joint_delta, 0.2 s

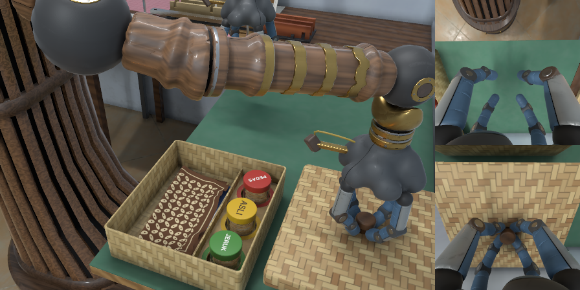R joints 35 67 -89 63 68 -80 -11, 819 -270 104, 1 0 -100, 75 67 0, 22, tips 0 -21 177, 20 0 177, -1 21 177, -21 0 177. L joints 48 83 -116 128 67 -75 36, 484 152 167, 0 0 -100, -66 75 0, 65, tips 0 43 179, 43 0 179, 0 -42 179, -42 0 179. Torso joints 452. Base. Camera 739 -828 648, -26 76 -60, 95 32 0

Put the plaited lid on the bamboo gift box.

R532528500576519461535485t500511494i483500490m501483491r517501490 L500501501501501499501501t500500500i500500500m500500500r500500500 T499 B500500500
